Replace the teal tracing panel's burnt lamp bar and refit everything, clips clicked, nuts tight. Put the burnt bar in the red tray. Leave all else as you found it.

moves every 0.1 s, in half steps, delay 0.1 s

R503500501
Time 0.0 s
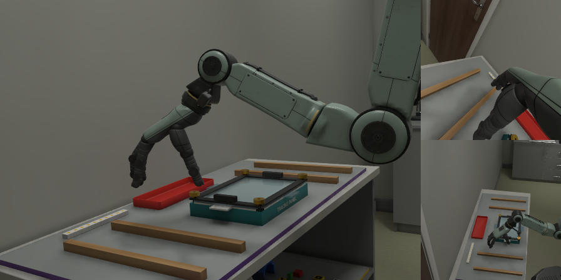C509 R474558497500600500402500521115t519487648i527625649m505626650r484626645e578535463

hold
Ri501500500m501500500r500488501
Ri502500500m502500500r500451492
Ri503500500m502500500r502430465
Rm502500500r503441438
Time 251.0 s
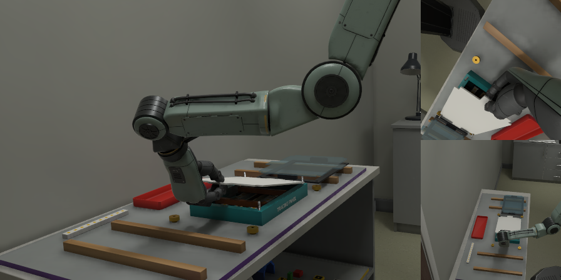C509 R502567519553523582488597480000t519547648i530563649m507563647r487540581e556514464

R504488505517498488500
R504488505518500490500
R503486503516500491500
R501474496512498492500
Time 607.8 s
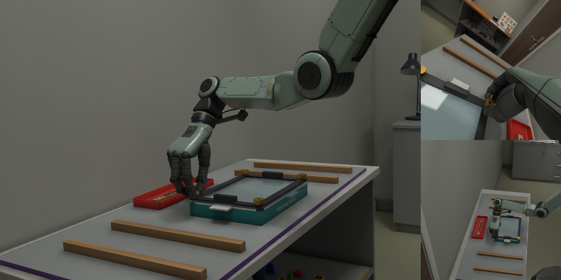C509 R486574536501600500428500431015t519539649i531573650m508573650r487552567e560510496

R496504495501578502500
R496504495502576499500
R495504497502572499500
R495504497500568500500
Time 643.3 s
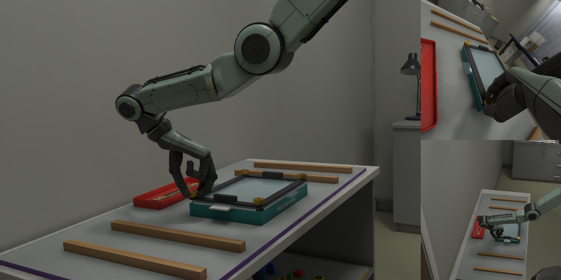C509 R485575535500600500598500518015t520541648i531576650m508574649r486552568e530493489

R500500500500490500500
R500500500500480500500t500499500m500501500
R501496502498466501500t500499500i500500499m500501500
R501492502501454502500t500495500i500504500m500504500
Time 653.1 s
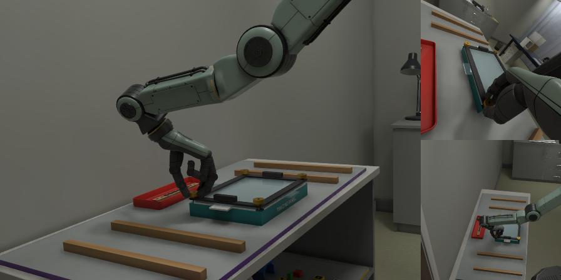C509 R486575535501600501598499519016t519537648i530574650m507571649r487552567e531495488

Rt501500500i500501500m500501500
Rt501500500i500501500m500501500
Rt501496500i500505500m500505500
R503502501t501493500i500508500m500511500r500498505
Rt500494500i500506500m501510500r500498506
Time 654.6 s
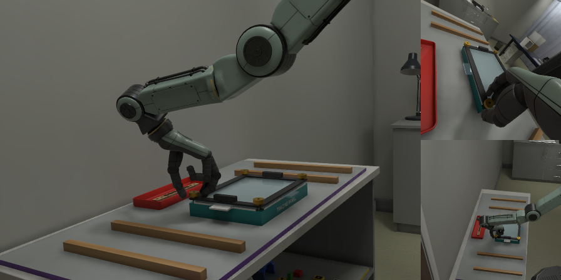C509 R486575536501600501598499518034t520529648i531582650m508583649r487549579e531494489

hold
hold
R498500501498470501500t500502500i500499500m500499500
R494500500498438501500t500504500
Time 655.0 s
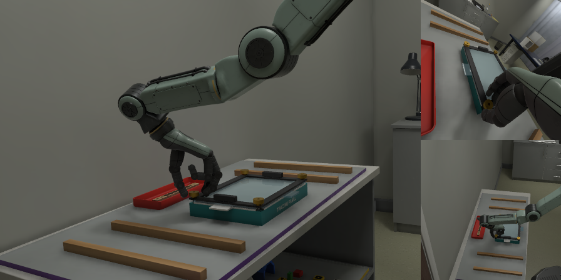C509 R487575536501600500598499518034t520529648i531582650m508583649r487549579e532495489

R499502496500428500500t499500500i500500501
R503502497503426501500t500503500i500499500m500499500
R504502499501426502500t500509498i500495499m500496499r500500498
R503502503500428500500t500500501i500499500m500500501r500500501
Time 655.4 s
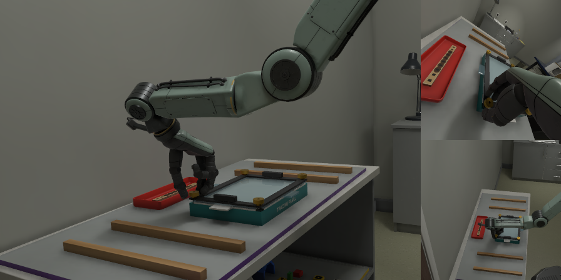C509 R485574535500600500577500564031t520531648i531582650m508582649r487549579e544508479

R503502503503428501500t500497501
R504504499501426502500
R504502499501426502500i500501500
R504500501501432502500
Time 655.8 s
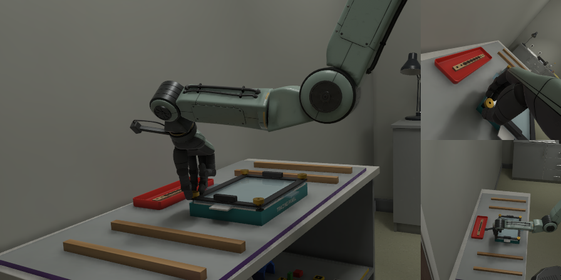C509 R485574535501600499531500595030t520532649i531581650m508581650r487549580e560517471

R505502503503458501500
hold
hold
hold
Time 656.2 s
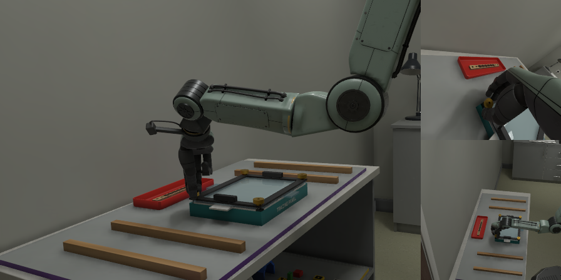C509 R486574535500600501499499600031t520531649i531581650m508581650r487549580e569521468

hold
hold
R503502501498502501500t500505500i500496500m500496500
R503502501498504501500t500506500i500495500m500494500
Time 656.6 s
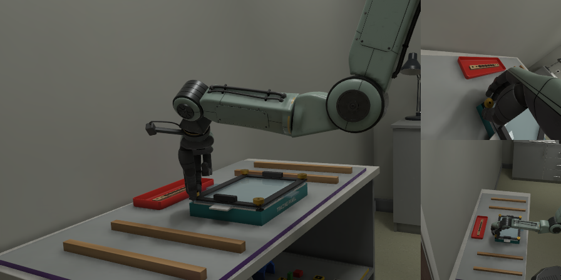C509 R486574535500600501499499600031t520531649i531581650m508581650r487549580e569521468

R503502503500504500500t500506500i500495500m500494500
R503502501500504500500t500505500i500495500m500494500
R503502501500510500500t500504499i500498500m500498499r500500499
R503502501500520500500t501510496i499496498m499495497r500500497
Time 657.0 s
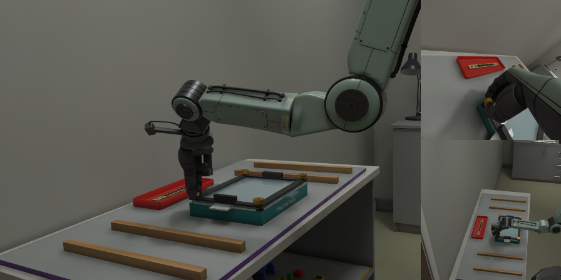C509 R486575535500600500502500600020t520537649i531576650m508576651r487549580e568521469

R501502502500540500500t501517494i499493497m499493496r500500496
R501502502500558500500t502517494i499492497m499492496
R501500502500564500500i499493498m500492497r500500497
R503500503500566500500r500500497
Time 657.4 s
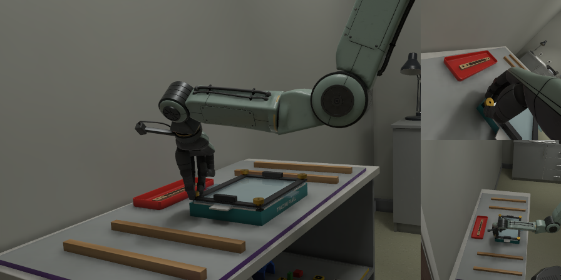C509 R486575535500600500531500595017t518539648i531574649m508576649r487549576e561518471

R503500503497568499500t504512497i499496499m500492497r500500497
R503500503497568499500t505511497i499497499r500500497
R503500503499568498500t506512497i499496499r500501497
R503500503500568500500t506510498i499497499m500494498r500501497
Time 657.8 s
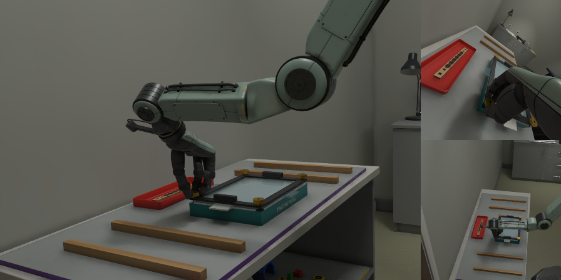C509 R485575535500600500573500568015t517540648i531573649m508575649r487549573e546509478

R505498503498566501500t506512497i498496499r500501497
R504498501498560501500t507515496i498495499m500492497r500501497
R504500501497540499500t507516495i498494498
R503500503498516501500t508516495m499493497r499502499
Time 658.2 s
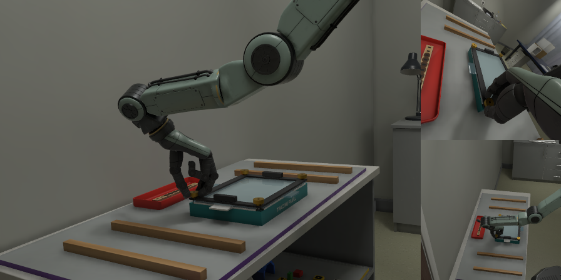C509 R486575535500600501597500525016t517539648i531575650m508574649r487550569e533497487

hold
hold
R503498503500500500500t505510498i499495499m500496499
Rt501502500i500499500m501500500r500499500
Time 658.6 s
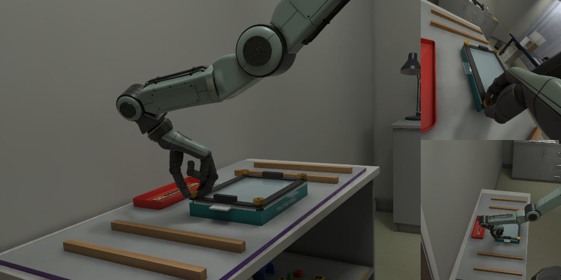C509 R486575535500600500598500518015t517539648i531575649m508573649r486552568e531494489

Rt500499500i500501500m501501500
Rm500502500
Rt501500500i500501500
R501502504t501500500i500501500m500502500
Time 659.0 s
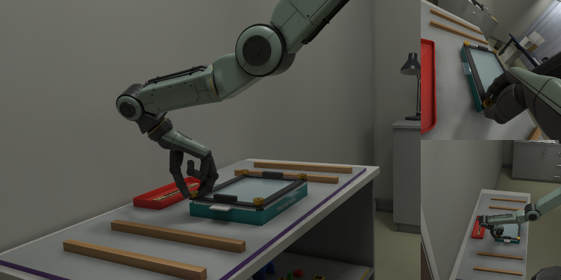C509 R486575535501600500598499518019t516537648i531576650m508575649r486551568e531494489

Rt501497500i500504500m500504500
Rt502493500i500506500m500507500r501498505
Rt503493500r501499506
Rt502496500r500499506
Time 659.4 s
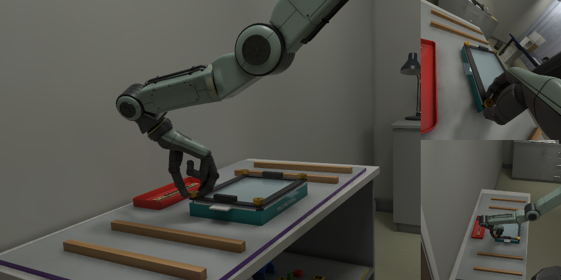C509 R485575536500600500598500518026t517534648i531579650m508579649r486551569e531494489

Rr500499506
Rt501500500r500499506
hold
hold
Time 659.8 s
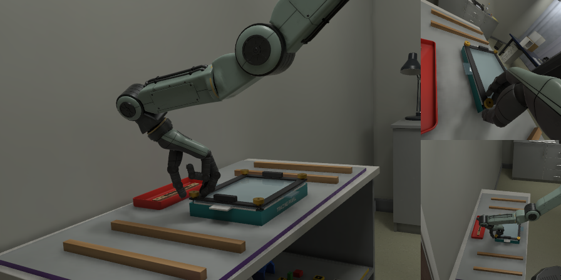C509 R486575536500600500598500518034t519530648i531582650m508583649r487549577e531494489

R503480501500498500500t500498500i500503500m500502500
R503460501500494500500
R502460499503474497500
R504472499506454494500
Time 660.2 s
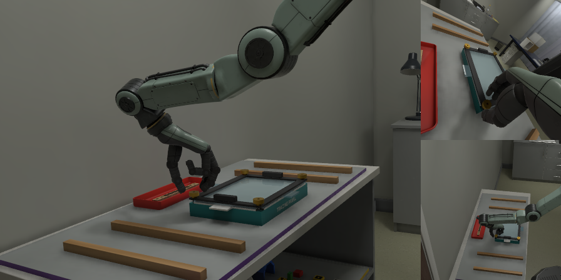C509 R485570536500600500598500520037t519528648i531584650m508584649r487549579e532496488

R501478497508444493500
R501478497508440493500
R502478499508440493500
R503478501508440491500
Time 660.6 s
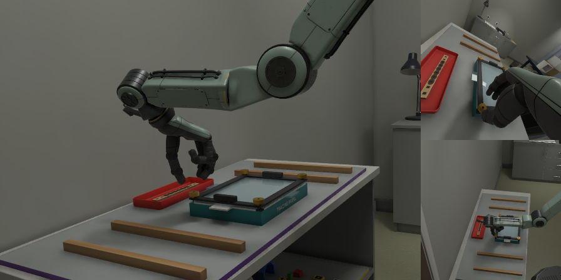C509 R485564535504600506583493556038t519528648i531585650m508584649r487549579e541506479

R504478501508440491500
R504478499508440493500
R504480499509442495500
R502480499509444495500
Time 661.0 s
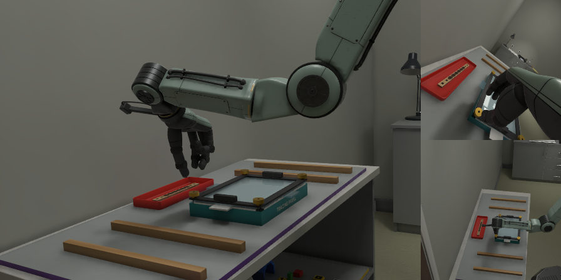C509 R486559535505599513549486586038t519528648i531585650m508584649r487549579e553515471

R502484499509454495500
R503490501505468496500
R503496501501484497500
hold
